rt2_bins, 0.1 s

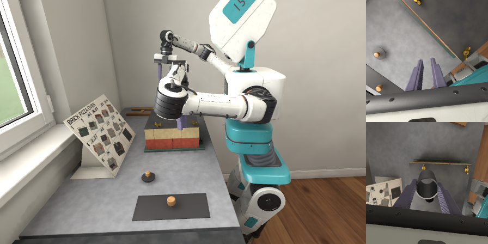R 481 -244 298, 11 -2 -99, -99 -4 -11, 54. L 340 80 166, 0 0 -100, -49 -87 0, 20. Base. Camera 211 901 521, 14 -92 -37, -99 -14 -3

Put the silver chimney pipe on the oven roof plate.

0 122 145 122 127 124 144 168 128 128 128 128 128 128 215 128 128 128
